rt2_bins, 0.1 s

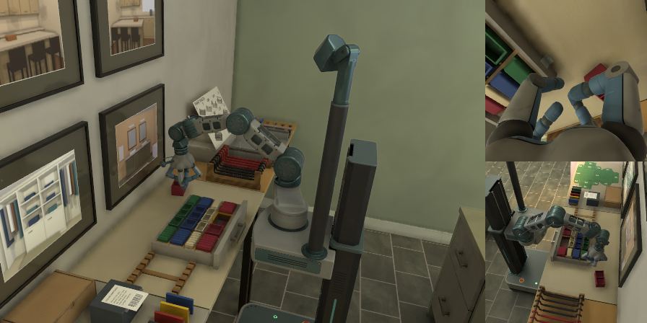R 570 -186 870, -10 -4 -99, 17 -99 2, 17, tips 0 -18 157, 21 0 125, 0 18 158, -21 0 124. Base. Camera -83 1344 1749, 22 -88 -41, -96 -28 7

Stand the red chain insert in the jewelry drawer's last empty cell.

0 138 114 128 130 123 130 229 128 128 128 128 128 128 128 128 128 128 128 128 128 128 128
